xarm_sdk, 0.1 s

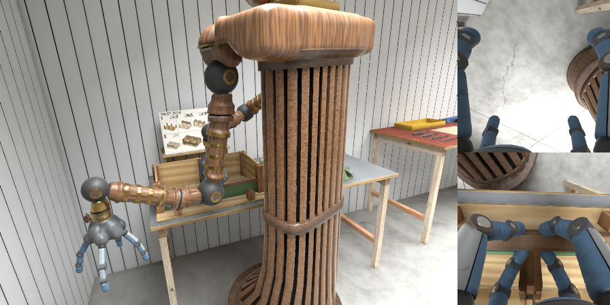R 315 169 141, 3 0 -100, 90 44 3, 43, tips 0 -32 177, 27 -2 178, -2 31 177, -28 3 178. L 160 721 78, 0 0 -100, 89 -45 0, 195, tips 0 110 179, 110 0 179, 0 -110 179, -110 0 179. Base. Camera -696 828 683, 76 -58 -30, -62 -78 -7
right.set_servo_cartesian([314.7, 169.3, 141.0, 178.5, 1.0, 115.9])
right.set_gripper_position(186)
right.move_thumb(0.0, -31.7, 177.1)
right.move_index(26.9, -2.4, 177.8)
right.move_middle(-2.1, 30.7, 176.8)
right.move_ring(-27.6, 2.8, 177.8)
left.set_servo_cartesian([160.3, 720.9, 78.1, -180.0, 0.0, 63.0])
left.set_gripper_position(850)
left.move_thumb(0.0, 109.7, 178.9)
left.move_index(109.8, 0.0, 178.8)
left.move_middle(0.0, -109.8, 178.8)
left.move_ring(-109.8, 0.0, 178.8)
base.move(0.0, 0.0, 0.0)

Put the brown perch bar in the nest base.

right.set_servo_cartesian([313.9, 169.3, 136.4, 178.5, 1.0, 115.9])
right.set_gripper_position(118)
right.move_thumb(-1.0, -24.6, 174.0)
right.move_index(12.8, 9.4, 170.7)
right.move_middle(8.6, 21.5, 172.7)
right.move_ring(-11.7, -9.1, 169.8)
left.set_servo_cartesian([160.4, 721.1, 78.3, -179.9, -0.1, 63.0])
base.move(0.0, 0.1, 0.0)
